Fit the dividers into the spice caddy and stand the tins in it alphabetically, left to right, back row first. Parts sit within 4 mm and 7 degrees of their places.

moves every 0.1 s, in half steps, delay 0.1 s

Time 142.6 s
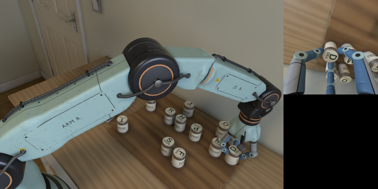C538 R583651364500600500448500585041t500471647i524514647m475515647e505556343

Rt500513495i483490492m518489492
Ri484491492m517490492
Ri485491493m516491493
hold
Rm515491493
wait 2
R500494500
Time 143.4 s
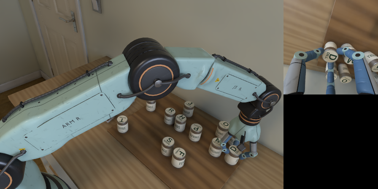C538 R583651364500600500448500585038t500472646i523513646m477513646e505556343

R500484500
R500470500
R500456500
R499442502
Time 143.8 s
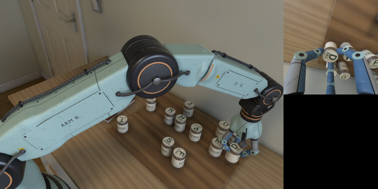C538 R583647364500600500448500585038t500472646i523513646m477513646e504554343

R492430504t500513495i485491493m516490493
R476430519500508500500t500515494i483490492m518489491
R448446541500520500500t500517493i480489490m520488490
R427466558500526500500i480488490m521487489
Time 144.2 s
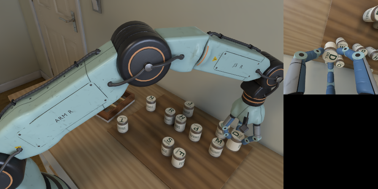C538 R580632367500600500452500588038t500472646i523513646m477513646e500547343

R419482567500530500500t500517493
R418494568499530502500
R419500567500528503500
R418500568502528501500
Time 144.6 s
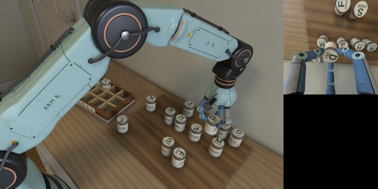C538 R562629381501600500472500596037t500472646i523513646m477513646e489535348

R418500568500530500500
R420500565500528500500
R417500566502528501500
R419500567502530501500
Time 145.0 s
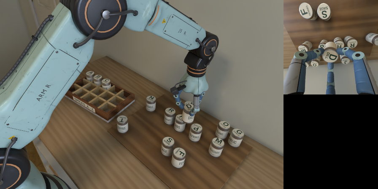C538 R542629398501600500496500600037t500472646i523513646m477513646e476528355

R416500567500530503500
R419500567500528503500
R419500567502528501500
R418500568502530501500
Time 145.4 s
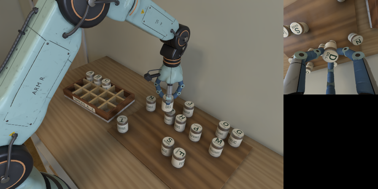C538 R526629411500600499516501599037t500472646i523513646m477513646e470525359

R419498567502530501500
R417500566502530501500
R416500567502528501500
R418500568502528501500
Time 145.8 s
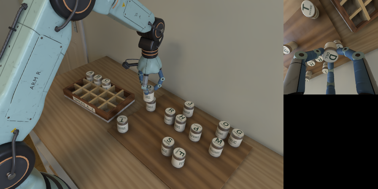C538 R508629426501600500538500593037t500472646i523513646m477513646e462524365

R418500568502530501500
R418500568500530503500
R419500567500530503500
R421502564502528501500
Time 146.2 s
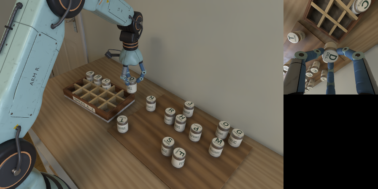C538 R490629441500600499557500582037t500472646i523513646m477513646e455526372

R429504557500524500500
R440506548500520500500
R452508539502518501500
R467510528502514501500
